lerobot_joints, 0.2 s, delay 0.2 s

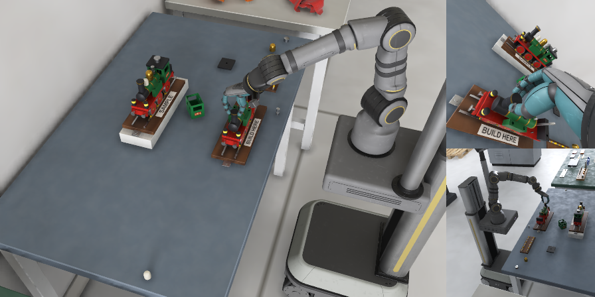R joints -41 3 -12 109 -34 45 62, 471 154 155, 0 0 -100, 97 -24 0, 18, tips 11 23 104, 20 53 105, 6 55 105. Torso joints 465. Base. Camera 184 1091 1061, 22 -64 -74, -95 -32 -1
{"j1.pos": -40.8, "j2.pos": 2.8, "j3.pos": -12.5, "j4.pos": 108.9, "j5.pos": -34.5, "j6.pos": 44.8, "j7.pos": 62.2, "grip.pos": 23, "thumb_x.pos": 10.9, "thumb_y.pos": 23.4, "thumb_z.pos": 104.3, "index_x.pos": 20.4, "index_y.pos": 53.3, "index_z.pos": 105.4, "middle_x.pos": 6.2, "middle_y.pos": 55.4, "middle_z.pos": 105.2, "t1.pos": 464.7, "forward.pos": 0.0, "left.pos": 0.0, "turn_left.pos": 0.0}

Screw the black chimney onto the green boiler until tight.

{"j1.pos": -37.0, "j2.pos": -0.6, "j3.pos": -14.7, "j4.pos": 112.6, "j5.pos": -15.6, "j6.pos": 32.8, "j7.pos": 24.4, "grip.pos": 32, "thumb_x.pos": 11.6, "thumb_y.pos": 19.6, "thumb_z.pos": 104.3, "index_x.pos": 20.4, "index_y.pos": 58.4, "index_z.pos": 105.5, "middle_x.pos": 5.9, "middle_y.pos": 60.0, "middle_z.pos": 105.3, "t1.pos": 464.6, "forward.pos": 0.0, "left.pos": -0.1, "turn_left.pos": 0.0}
